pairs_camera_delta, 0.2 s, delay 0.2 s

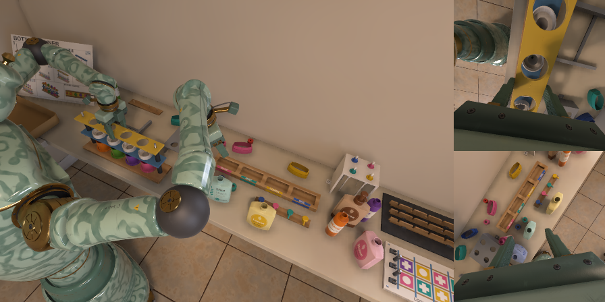R -20 -18 782, 31 53 79, 33 72 -61, 63. L -434 -80 1014, -8 67 74, 43 -65 63, 57. Base. Camera 902, 8 -67 -74

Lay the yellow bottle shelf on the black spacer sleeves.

R: position x=+0 y=+0 z=+0 | L: position x=+0 y=+0 z=+1 grip=+13 | base forward=+0 left=+0 turn_left=+0.0
